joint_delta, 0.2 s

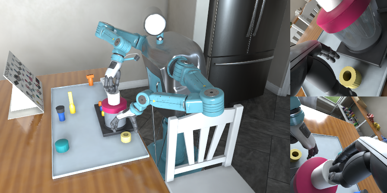R joints 129 -2 -89 98 78 -71 70, 451 154 229, 2 1 -100, 80 59 3, 15, tips 15 29 124, 20 59 125, 4 60 125. L joints 117 87 -112 136 70 -48 22, 437 279 66, -1 1 -100, -83 56 1, 89, tips 15 5 124, 21 -99 126, 4 -99 125. Torso joints 167. Base. Camera 728 1233 804, -33 -81 -49, -92 38 0

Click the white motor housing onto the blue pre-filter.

R503502503503500497501485t503527491i499483493m501490497 L501501501501501499500501t500500501m500500500 B500500500
